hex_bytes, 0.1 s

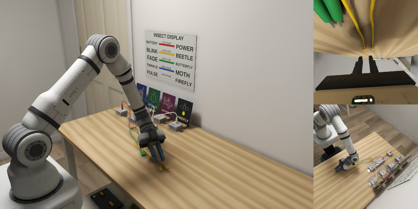R 5 598 882, 35 54 -76, 91 0 42, 18. Base. Camera 1465, 0 37 93, 100 1 0

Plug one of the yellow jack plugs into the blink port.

8447FD845800800800D51800800800
